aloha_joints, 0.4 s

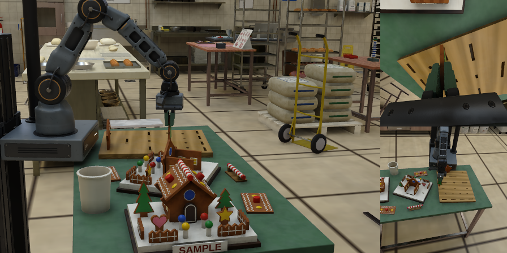R joints -2 22 112 0 45 97, 477 14 138, 0 0 -100, -100 9 0, 7. Torso joints 539. Base. Camera 551 -1713 559, 0 97 -25, 100 0 1
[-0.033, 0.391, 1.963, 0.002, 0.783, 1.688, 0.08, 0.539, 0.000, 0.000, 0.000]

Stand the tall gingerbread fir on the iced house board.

[0.165, 0.543, 1.719, -0.005, 0.871, 1.618, 0.06, 0.539, 0.000, 0.000, 0.000]
